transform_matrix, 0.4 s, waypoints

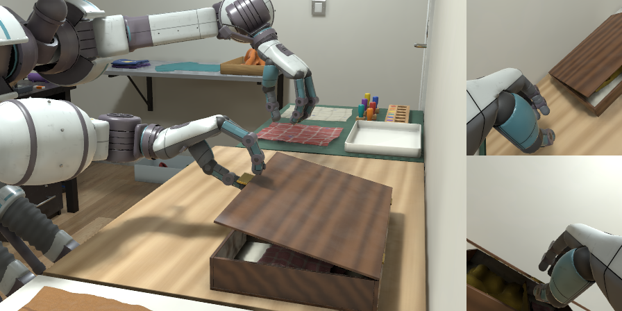R 728 -247 129, 77 0 -63, 63 0 77, 26, tips 21 34 154, 30 81 154, 6 81 155. L 731 61 175, 0 -1 -100, -97 25 0, 28, tips 22 -34 153, 30 -82 154, 5 -82 154. Base. Camera 998 -1203 438, -29 92 -27, 95 30 0
right matrix: -0.001 0.633 0.774 0.728 1.000 0.003 -0.001 -0.247 -0.003 0.774 -0.633 0.129; gripper: 0.026; thumb: 0.021 0.034 0.154; index: 0.030 0.081 0.154; middle: 0.006 0.081 0.155
left matrix: -0.254 -0.967 0.000 0.731 -0.967 0.254 -0.005 0.061 0.005 -0.002 -1.000 0.175; gripper: 0.028; thumb: 0.022 -0.034 0.153; index: 0.030 -0.082 0.154; middle: 0.005 -0.082 0.154
base: 0.000 0.000 0.000

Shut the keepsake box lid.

right matrix: -0.001 0.625 0.780 0.727 1.000 0.003 -0.001 -0.248 -0.003 0.780 -0.625 0.124; gripper: 0.025; thumb: 0.022 0.035 0.154
left matrix: -0.254 -0.967 0.001 0.731 -0.967 0.254 -0.005 0.061 0.005 -0.002 -1.000 0.175
